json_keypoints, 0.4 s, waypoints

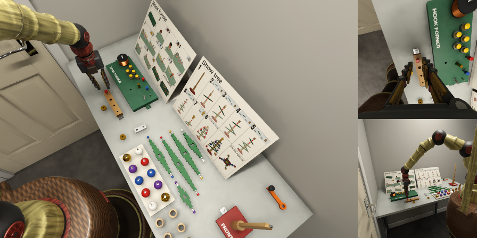R 492 394 96, 0 0 -100, 94 -34 0, 28. Base. Camera 350 -272 877, 32 33 -89, 73 -69 1
{"arm": {"points": [491.8, 394.7, 215.9, 469.1, 402.5, 95.9, 514.3, 386.2, 95.9]}, "base": [0.0, 0.0, 0.000]}

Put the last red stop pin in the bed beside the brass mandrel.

{"arm": {"points": [491.4, 392.7, 181.3, 469.3, 400.6, 61.2, 514.5, 384.7, 61.4]}, "base": [-0.1, -0.1, 0.000]}
